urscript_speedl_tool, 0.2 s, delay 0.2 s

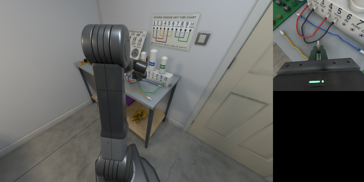R 15 427 704, -7 78 62, 99 1 11, 12. Camera 512, 0 62 78, 100 0 0

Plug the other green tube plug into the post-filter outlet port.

speedl(in_tool([0.019, 0.178, 0.035, -0.68, 0.00, 0.84]), a=5)
rq_move(255)
